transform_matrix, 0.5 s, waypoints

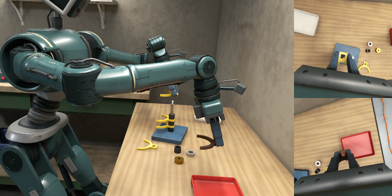R 629 -249 145, 31 4 -95, 10 -100 -1, 25. L 479 116 180, 43 -5 -90, -12 -99 0, 25. Base. Camera 539 -948 441, -16 95 -27, 98 17 4
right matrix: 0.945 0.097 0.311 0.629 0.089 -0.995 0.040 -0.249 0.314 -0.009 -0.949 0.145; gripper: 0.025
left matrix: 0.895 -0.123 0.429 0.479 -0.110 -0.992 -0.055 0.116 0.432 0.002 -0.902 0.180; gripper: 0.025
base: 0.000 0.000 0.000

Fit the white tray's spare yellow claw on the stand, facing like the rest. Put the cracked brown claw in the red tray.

right matrix: 0.945 0.105 0.310 0.659 0.099 -0.995 0.033 -0.314 0.311 -0.001 -0.950 0.077; gripper: 0.000
left matrix: 0.897 -0.123 0.424 0.449 -0.110 -0.992 -0.057 0.080 0.428 0.004 -0.904 0.179; gripper: 0.001
